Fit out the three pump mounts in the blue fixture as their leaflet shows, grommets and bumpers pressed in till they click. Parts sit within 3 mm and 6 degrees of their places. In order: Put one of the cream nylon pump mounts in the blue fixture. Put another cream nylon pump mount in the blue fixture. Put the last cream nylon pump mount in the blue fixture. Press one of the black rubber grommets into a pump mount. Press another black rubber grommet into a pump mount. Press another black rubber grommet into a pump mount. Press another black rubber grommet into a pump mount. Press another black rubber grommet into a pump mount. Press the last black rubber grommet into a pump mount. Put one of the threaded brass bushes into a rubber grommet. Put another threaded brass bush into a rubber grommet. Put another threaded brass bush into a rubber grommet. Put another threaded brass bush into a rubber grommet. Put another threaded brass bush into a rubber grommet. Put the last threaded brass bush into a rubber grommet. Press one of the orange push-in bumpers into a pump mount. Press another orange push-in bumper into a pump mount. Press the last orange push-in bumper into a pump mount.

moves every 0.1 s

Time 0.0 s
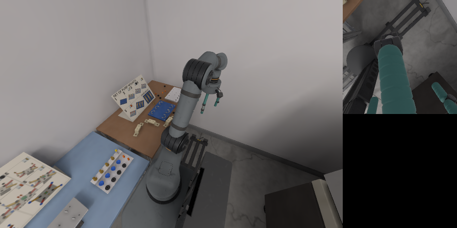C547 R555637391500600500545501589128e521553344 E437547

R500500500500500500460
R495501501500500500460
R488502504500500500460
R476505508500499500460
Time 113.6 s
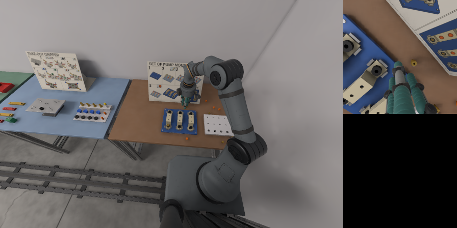C556 R525672382500600499509501600025e546568334 E505556

R519512524
R509512512
R502508503
hold
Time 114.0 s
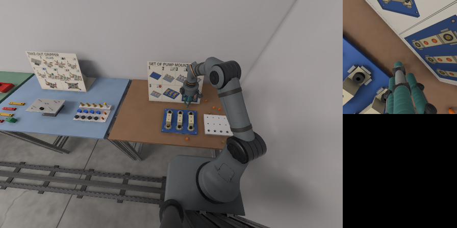C556 R529676386500600499509501600025e548572339 E505556

hold
hold
R499504500
R500509500
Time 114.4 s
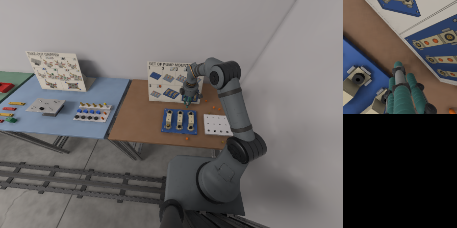C556 R529677386500600500509500600025e548573339 E505556

R500511501
R500510501
R500506500
hold
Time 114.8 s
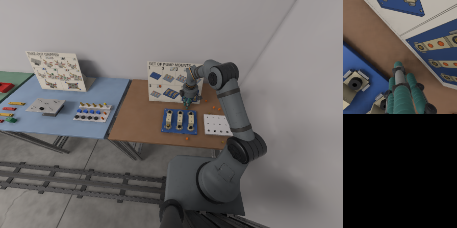C556 R529680386500600500509500600025e548575340 E505556

hold
R500500500
R500500500500500500475
hold
hold
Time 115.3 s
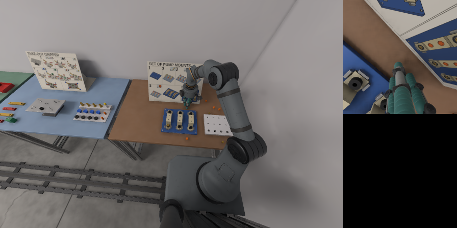C556 R529680386500600500509500600020e548575340 E505556

hold
hold
hold
hold
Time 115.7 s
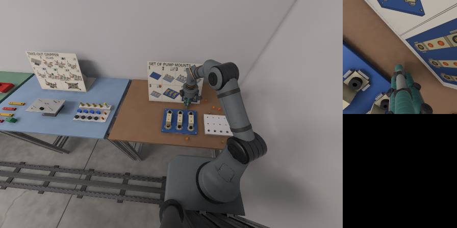C556 R529680386500600500509500600013e548575340 E505556

hold
hold
hold
R500492500
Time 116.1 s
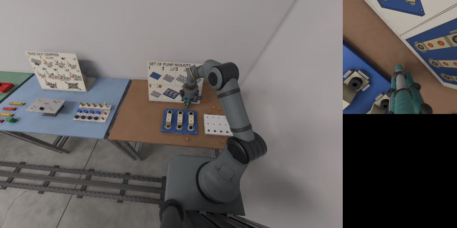C556 R529680386500600500509500600013e548575340 E505556

R499483498
R496474488
R492470476
R487477463
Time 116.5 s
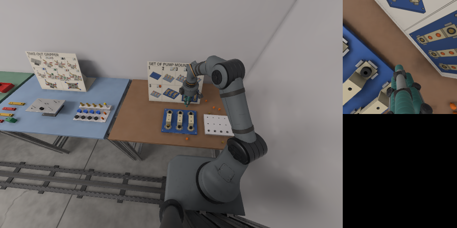C556 R527670381500600501509499600013e548567333 E505556

R483488454
R481495450e497486467
R481496449
R482495448
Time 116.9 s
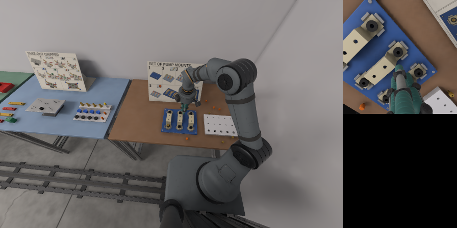C556 R520666361500600501509499600013e547560319 E505556

R482496450
R484503455
R487511463
R492516479
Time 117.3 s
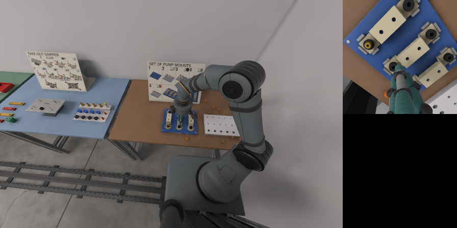C556 R513667344500600501509499600013e545556309 E505556

R497516493
R499510499
R500504500
hold
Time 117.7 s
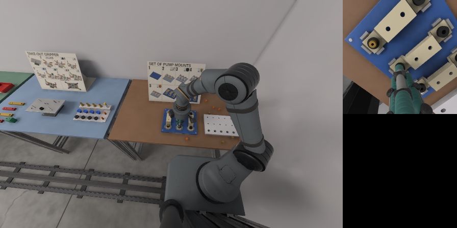C556 R512672340500600500509500600013e543558309 E505556

hold
R500501501
R500503501
R500504501
